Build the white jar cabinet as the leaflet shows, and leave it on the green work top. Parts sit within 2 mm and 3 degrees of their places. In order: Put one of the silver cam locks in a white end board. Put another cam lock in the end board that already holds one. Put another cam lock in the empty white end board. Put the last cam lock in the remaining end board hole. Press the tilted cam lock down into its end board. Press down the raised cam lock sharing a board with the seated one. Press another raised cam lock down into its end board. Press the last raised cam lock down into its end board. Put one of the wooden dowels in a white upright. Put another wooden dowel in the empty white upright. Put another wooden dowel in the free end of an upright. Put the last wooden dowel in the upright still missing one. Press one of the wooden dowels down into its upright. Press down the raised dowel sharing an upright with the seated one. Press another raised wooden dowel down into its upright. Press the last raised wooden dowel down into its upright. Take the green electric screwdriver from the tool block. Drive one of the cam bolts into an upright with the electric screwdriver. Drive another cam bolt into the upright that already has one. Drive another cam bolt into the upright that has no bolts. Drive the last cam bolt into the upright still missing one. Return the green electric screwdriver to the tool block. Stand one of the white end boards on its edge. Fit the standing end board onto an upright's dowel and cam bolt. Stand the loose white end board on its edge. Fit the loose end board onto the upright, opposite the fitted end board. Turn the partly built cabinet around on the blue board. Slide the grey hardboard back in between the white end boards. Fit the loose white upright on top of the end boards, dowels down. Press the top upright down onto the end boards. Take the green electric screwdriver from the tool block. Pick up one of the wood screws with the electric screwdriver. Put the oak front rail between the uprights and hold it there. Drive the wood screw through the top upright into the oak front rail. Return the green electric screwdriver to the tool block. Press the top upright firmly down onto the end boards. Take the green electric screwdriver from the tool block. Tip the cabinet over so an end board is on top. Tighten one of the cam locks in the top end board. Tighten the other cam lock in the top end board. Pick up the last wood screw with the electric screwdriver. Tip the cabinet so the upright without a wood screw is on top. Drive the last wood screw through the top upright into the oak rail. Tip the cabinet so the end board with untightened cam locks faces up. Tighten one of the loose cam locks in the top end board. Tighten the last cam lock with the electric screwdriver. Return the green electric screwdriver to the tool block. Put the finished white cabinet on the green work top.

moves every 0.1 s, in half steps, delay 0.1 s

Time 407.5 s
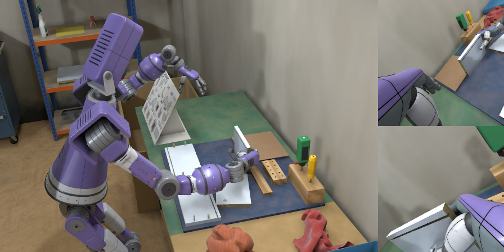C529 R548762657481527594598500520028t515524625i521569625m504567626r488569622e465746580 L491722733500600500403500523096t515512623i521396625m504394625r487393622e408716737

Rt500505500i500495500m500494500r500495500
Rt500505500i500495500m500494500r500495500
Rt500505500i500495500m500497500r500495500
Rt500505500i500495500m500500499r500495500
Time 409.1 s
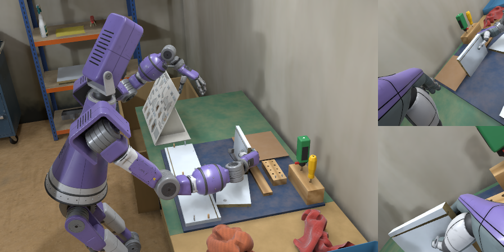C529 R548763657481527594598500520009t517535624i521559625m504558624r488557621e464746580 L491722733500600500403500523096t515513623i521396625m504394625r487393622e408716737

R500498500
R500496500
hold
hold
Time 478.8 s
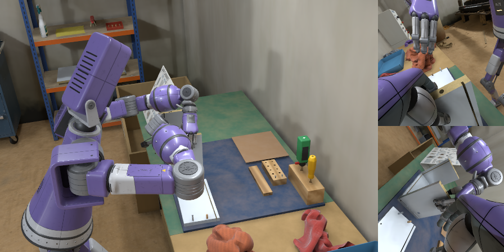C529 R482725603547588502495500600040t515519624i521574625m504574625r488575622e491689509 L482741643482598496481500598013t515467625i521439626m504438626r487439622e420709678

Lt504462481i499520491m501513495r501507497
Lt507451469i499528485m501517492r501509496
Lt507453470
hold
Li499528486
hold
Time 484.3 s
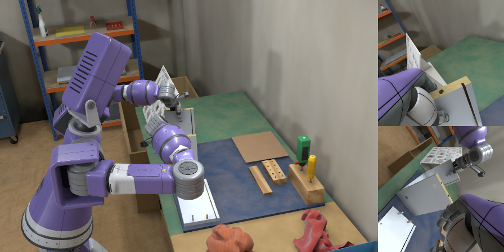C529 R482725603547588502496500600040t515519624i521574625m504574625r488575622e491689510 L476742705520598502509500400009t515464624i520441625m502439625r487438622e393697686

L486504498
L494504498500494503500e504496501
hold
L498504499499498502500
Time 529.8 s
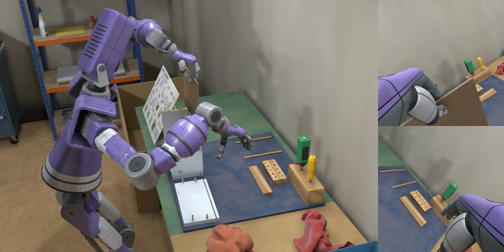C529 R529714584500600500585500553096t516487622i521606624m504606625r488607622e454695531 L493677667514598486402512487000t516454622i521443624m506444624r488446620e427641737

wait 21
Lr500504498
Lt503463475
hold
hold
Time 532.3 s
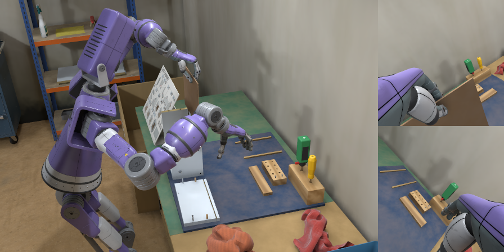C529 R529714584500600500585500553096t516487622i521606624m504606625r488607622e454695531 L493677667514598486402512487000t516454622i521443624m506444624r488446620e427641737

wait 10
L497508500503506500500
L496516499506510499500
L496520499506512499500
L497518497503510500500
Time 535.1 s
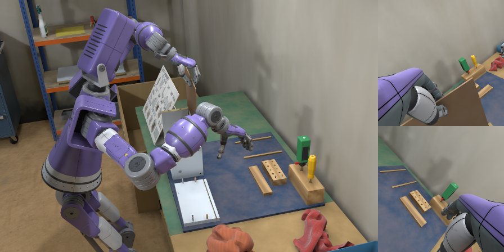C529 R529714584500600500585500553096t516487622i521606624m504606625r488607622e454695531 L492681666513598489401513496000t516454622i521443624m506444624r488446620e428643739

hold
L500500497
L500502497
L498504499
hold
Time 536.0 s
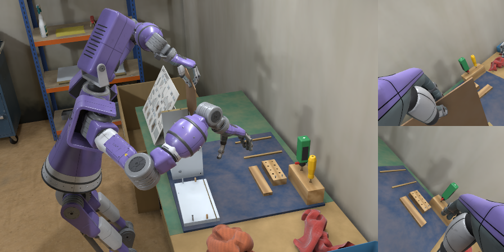C529 R529714584500600500585500553096t516487622i521606624m504606625r488607622e454695531 L492682666513598489401513496000t516454622i521443624m506444624r488447620e428643739

hold
hold
L497500500
L497502500
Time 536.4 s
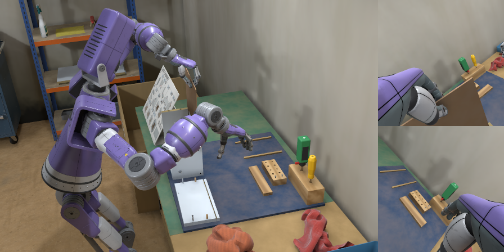C529 R529714584500600500585500553096t516487622i521606624m504606625r488607622e454695531 L493682666513599489401513496000t516454622i521443624m506444624r488447620e428644739

hold
L500502500
L501504498
L500506497
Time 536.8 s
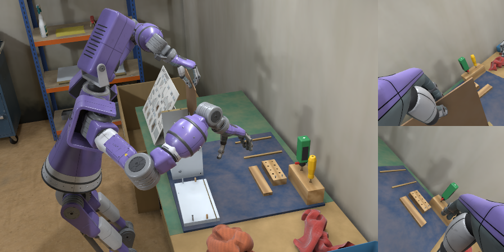C529 R529714584500600500585500553096t516487622i521606624m504606625r488607622e454695531 L492682666513598489401513496000t516454622i521443624m506444624r488447620e428644739

L500506497
hold
hold
hold
hold
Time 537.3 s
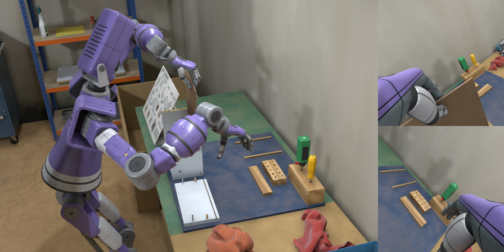C529 R529714584500600500585500553096t516487622i521606624m504606625r488607622e454695531 L492684666513598489401513496000t516454622i521443624m506444624r488447620e428644739

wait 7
L501500498
L504502498
hold
hold
hold
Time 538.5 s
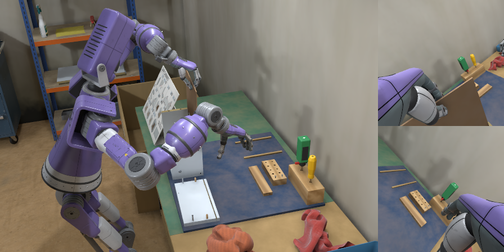C529 R529714584500600500585500553096t516487622i521606624m504606625r488607622e454695531 L493684665513598489401513496000t516454622i521443624m506444624r488447620e429644738

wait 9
L500500500
hold
hold
L500500500
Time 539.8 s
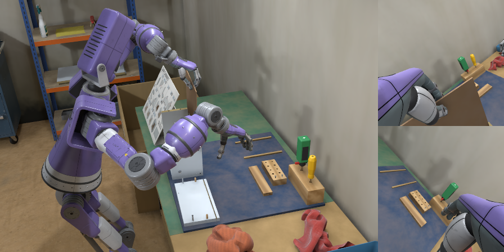C529 R529714584500600500585500553096t516487622i521606624m504606625r488607622e454695531 L493684665513599489401513496000t516454622i521443624m506444624r488447620e429644738

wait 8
L503500500
Lt502463476m499512494
hold
hold
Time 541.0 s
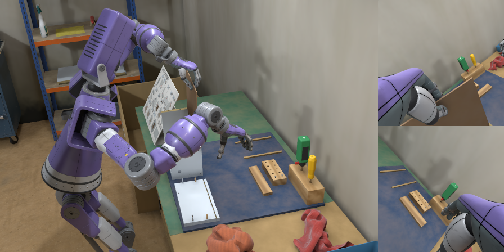C529 R529714584500600500585500553096t516487622i521606624m504606625r488607622e454695531 L493684665513599489401513496000t516455622i521443624m506444624r488447620e429644738

Lm499511494
hold
Lt503463475m500510495
Lm501508496
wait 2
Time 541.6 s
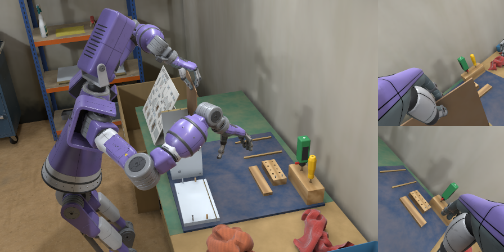C529 R529714584500600500585500553096t516487622i521606624m504606625r488607622e454695531 L493684665513599489401513496000t516455622i521443624m503445624r488446620e429644738

hold
hold
L500498500
hold
hold
L502498501
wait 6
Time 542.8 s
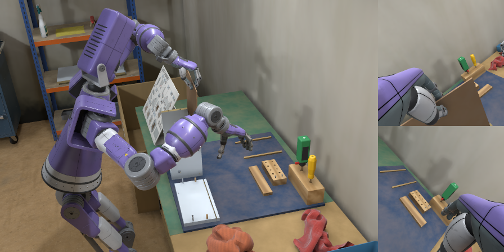C529 R529714584500600500585500553096t516487622i521606624m504606625r488607622e454695531 L493684665513599489401513496000t516455622i521443624m503445624r488446620e429644738

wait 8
L500500500
hold
hold
L500500500
hold
hold
L501500498
hold
L500500500
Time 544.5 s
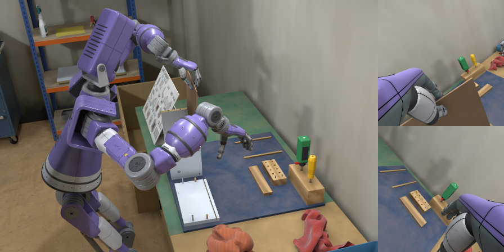C529 R529714584500600500585500553096t516487622i521606624m504606625r488607622e454695531 L494684665513599489401513496000t516455622i521443624m503445624r488446620e429645738

hold
L499500502
L500502500
L500504500
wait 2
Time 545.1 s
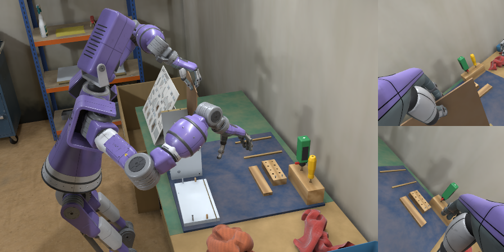C529 R529714584500600500585500553096t516487622i521606624m504606625r488607622e454695531 L494685665513599489401513496000t516455622i521443624m503445624r488446620e429645738

L500500500
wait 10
L497496500498500499500t502463475i498528484m501509495
L497494500
L494494501498502496500
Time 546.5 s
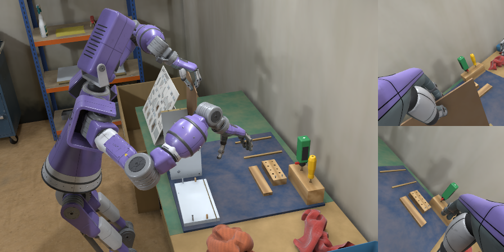C529 R529714584500600500585500553096t516487622i521606624m504606625r488607622e454695531 L493685665513599489401513496000t516455622i521443624m503445624r488446620e429645739

L493494499498502493500
L490496500
L490496500499500494500
hold
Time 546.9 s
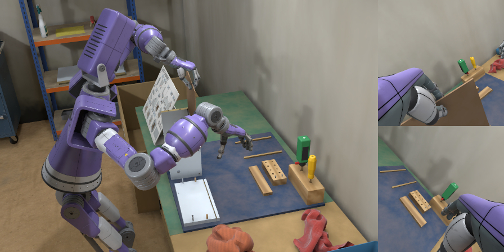C529 R529714584500600500585500553096t516487622i521606624m504606625r488607622e454695531 L492684665517598487401516497000t515455622i521443624m503445624r488446620e428645740

hold
hold
hold
hold
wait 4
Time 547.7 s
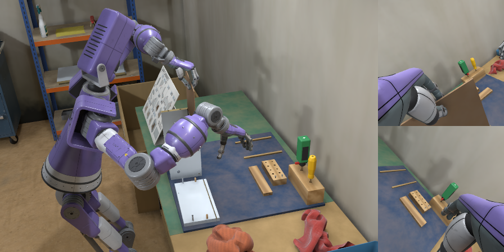C529 R529714584500600500585500553096t516487622i521606624m504606625r488607622e454695531 L491684665518598487402518497000t515455622i521443624m503445624r488446620e427645740

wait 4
L497500500
hold
hold
L500498500
Le496494499
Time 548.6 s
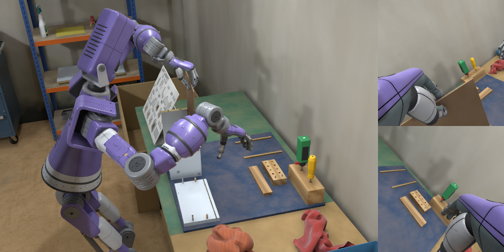C529 R529714584500600500585500553096t516487622i521606624m504606625r488607622e454695531 L491684665518598487402518497000t515455622i521443624m503445624r488446620e427645740

hold
hold
hold
hold
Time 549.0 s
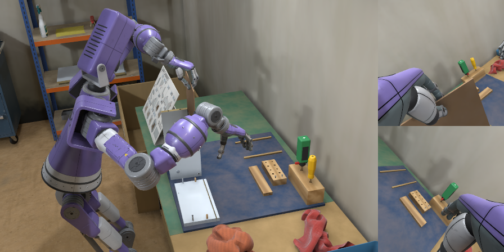C529 R529714584500600500585500553096t516487622i521606624m504606625r488607622e454695531 L491684665518598487402518497000t515455622i521443624m503445624r488446620e427645740

hold
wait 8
L498500499m502510495r500505497
hold
hold
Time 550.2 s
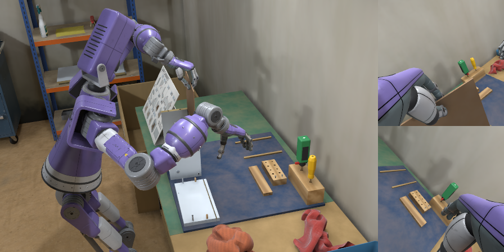C529 R529714584500600500585500553096t516487622i521606624m504606625r488607622e454695531 L491684665518598487402518497000t516455622i521443624m503445624r488446620e427645740

L500500500
L502500501
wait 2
L500500500
hold
L498502499
hold
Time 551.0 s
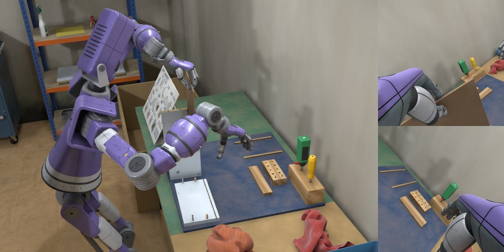C529 R529714584500600500585500553096t516487622i521606624m504606625r488607622e454695531 L491684665518598487402518497000t516455622i521443624m504444624r488446620e427645740

L500504500
hold
hold
hold
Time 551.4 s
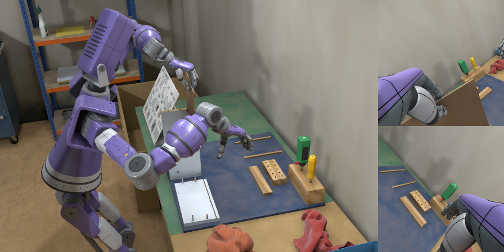C529 R529714584500600500585500553096t516487622i521606624m504606625r488607622e454695531 L491685665518598487402518497000t516455622i521443624m504445624r488446620e427645740

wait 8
L498496499498500499500
L498494499496500499500
L498494499
hold
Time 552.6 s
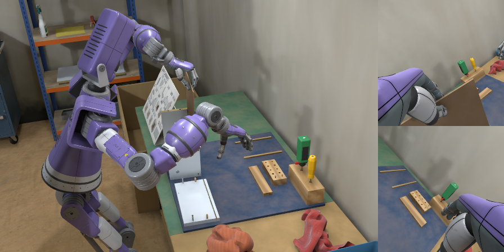C529 R529714584500600500585500553096t516487622i521606624m504606625r488607622e454695531 L491684665518597486402518497000t516455622i521443624m504445624r488446620e427645741

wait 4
Li498529483r501504498
hold
hold
hold
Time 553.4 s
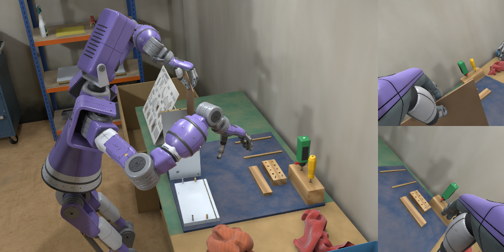C529 R529714584500600500585500553096t516487622i521606624m504606625r488607622e454695531 L491684665518597486402518497000t515455622i521443624m504445624r488446620e427645741

hold
hold
L500500500
L500502500
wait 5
L502502501
hold
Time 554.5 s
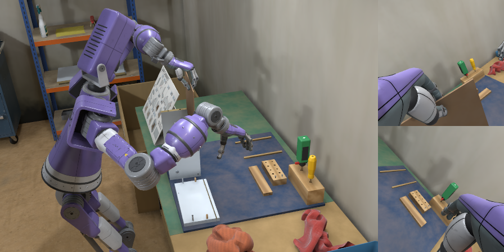C529 R529714584500600500585500553096t516487622i521606624m504606625r488607622e454695531 L491684665518597486402518497000t515455622i521443624m504444624r488446620e427645741

L500500500
L498500499
hold
L500502500
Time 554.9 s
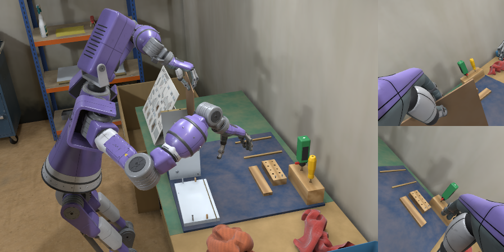C529 R529714584500600500585500553096t516487622i521606624m504606625r488607622e454695531 L491684665518597486402518497000t515455622i521443624m504445624r488446620e427645741

L500504500
hold
hold
Lm501511494r500503499
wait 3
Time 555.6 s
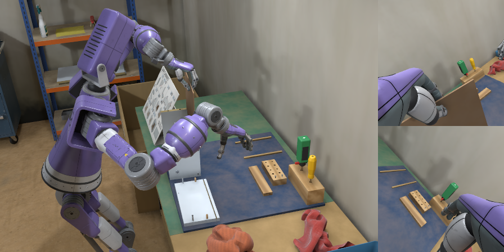C529 R529714584500600500585500553096t516487622i521606624m504606625r488607622e454695531 L491685665518597486402518497000t515455622i521443624m505444624r488446620e427645741

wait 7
L500498500
L499496502
L499494502497502497500
L499494502
hold
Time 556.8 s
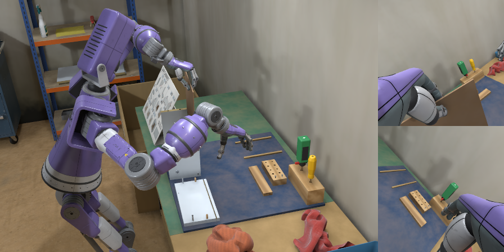C529 R529714584500600500585500553096t516487622i521606624m504606625r488607622e454695531 L490684665519597484402519497000t515455622i521443624m505444624r488446620e426646741

hold
hold
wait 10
L498498499
hold
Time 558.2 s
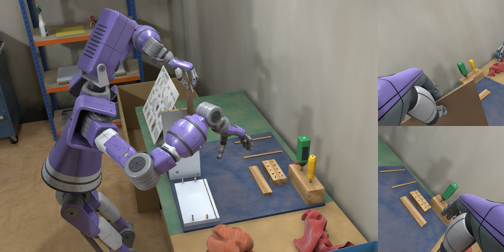C529 R529714584500600500585500553096t516487622i521606624m504606625r488607622e454695531 L490684665519597484402519497000t515455622i521443624m505444624r488446620e426646742

L498498499
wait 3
L502500501
hold
L502500501498500499500
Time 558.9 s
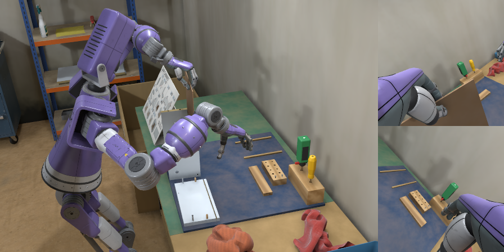C529 R529714584500600500585500553096t516487622i521606624m504606625r488607622e454695531 L490684665519597484402519497000t515455622i521443624m505444624r488446620e426646742

L500500500
L498500499
L497500497
L498502499
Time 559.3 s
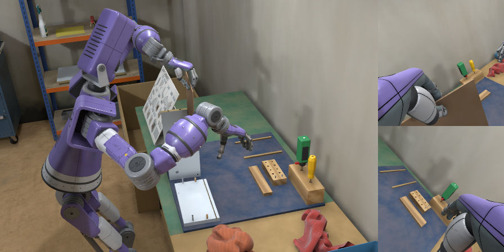C529 R529714584500600500585500553096t516487622i521606624m504606625r488607622e454695531 L490684665519597484402519497000t515455622i521443624m505444624r488446620e426646742

L500504500
hold
hold
hold
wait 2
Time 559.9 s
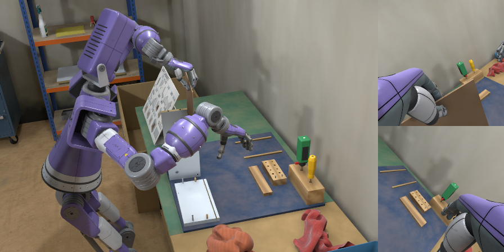C529 R529714584500600500585500553096t516487622i521606624m504606625r488607622e454695531 L490685665519597484402519497000t515455622i521443624m505444624r488446620e426646742

hold
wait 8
L500508500
L499514502
L499520504498502499500
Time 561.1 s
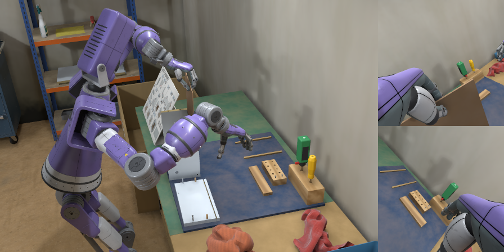C529 R529714584500600500585500553096t516487622i521606624m504606625r488607622e454695531 L490686665519597484402519497000t515455622i521443624m505444624r488446620e426647742

L499522504
L499526504497500500500e500514510
L499532504497500500500e498512509
L501540506497500500500e500516510
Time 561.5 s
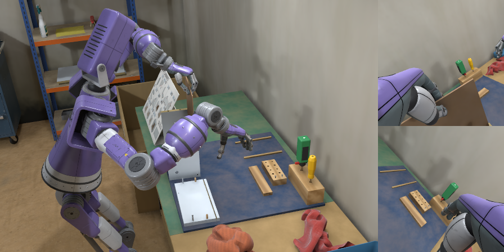C529 R529714584500600500585500553096t516487622i521606624m504606625r488607622e454695531 L490691666519596482402519498000t515455622i521443624m505444624r488446620e426649744

L499548504
L499558502
L500566500
L500570500
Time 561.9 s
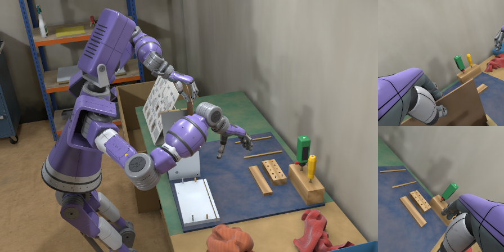C529 R529714584500600500585500553096t516487622i521606624m504606625r488607622e454695531 L490702666519596481402519498000t515455622i521443624m505444624r488446620e428654745

L500570500e519534502
L500570500e520530498
Re500500500 L500570500e518534500
L500570500e520540498
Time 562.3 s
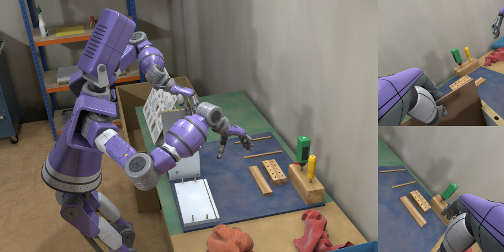C529 R529714584500600500585500553096t516487622i521606624m504606625r488607622e454695531 L490717666519596481402519498000t515455622i521443624m505444624r488446620e432661746

L500566500e518540497
L500556500
L500540500498500499500
L500524500
